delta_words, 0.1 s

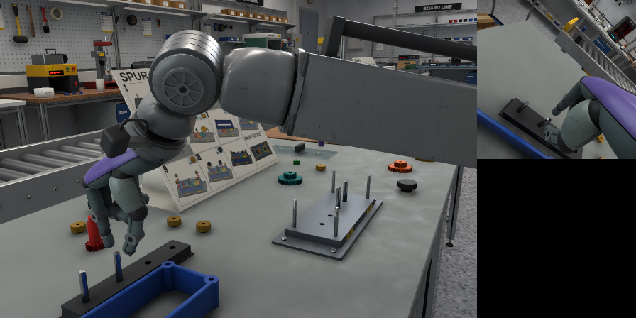R -151 215 440, 0 100 1, -85 0 53, 5, tips 15 31 122, 15 65 123, 7 36 86, -8 31 78, -18 32 70. Base. Camera 1137, -1 25 97, 100 2 0

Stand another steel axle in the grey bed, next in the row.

R down 11 cw 1 open 1t500500500i500500500m500500500r500500500l500500501 B500500500
